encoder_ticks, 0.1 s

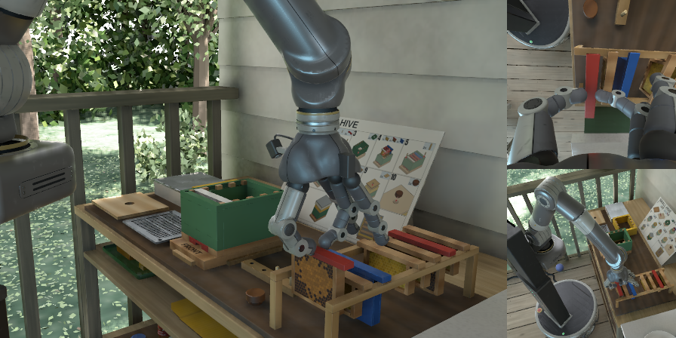R joints 84 28 7 115 -15 41 -49, 172 -482 158, 3 -2 -100, 81 -59 4, 12, tips 0 -19 158, 30 106 170, 0 16 160, -30 106 171. Torso joints 797. Base. Camera -542 -611 445, 93 30 -23, 30 -95 0
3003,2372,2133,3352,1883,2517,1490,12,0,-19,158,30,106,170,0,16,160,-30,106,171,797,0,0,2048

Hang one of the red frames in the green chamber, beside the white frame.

2993,2311,2137,3349,1874,2594,1473,0,0,-12,154,30,98,175,0,4,154,-30,99,175,797,0,0,2048
